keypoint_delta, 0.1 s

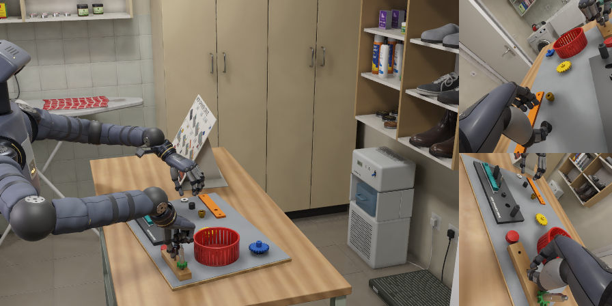R -158 771 1425, 0 100 0, 48 0 88, 0, tips 15 37 124, 16 53 126, 7 44 66, -10 41 59, -21 40 53. L -147 751 1805, 22 96 -14, -80 26 54, 45, tips 15 -17 124, 21 -77 126, 4 -77 125, -12 -78 122, -27 -80 109. Base. Camera 828, 0 32 95, 100 1 0

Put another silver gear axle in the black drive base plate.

R499472503t501507498i501492497m500500500r500501499l500500499 L500500500496501502503499498t500501500i500500500m500499500 B500500500
